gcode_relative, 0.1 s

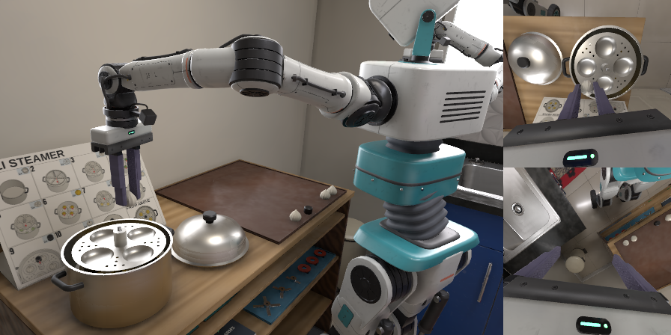R 299 -351 396, 0 0 -100, 34 94 0, 128. L 247 703 215, 0 -1 -100, -53 85 -1, 31. Base. Camera -519 868 558, 80 -51 -33, -52 -85 5

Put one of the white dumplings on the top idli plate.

T2 G91 G1 X-2.3 Y18.4 Z-2.7 A0.0 B-0.2 C0.6 S29.5
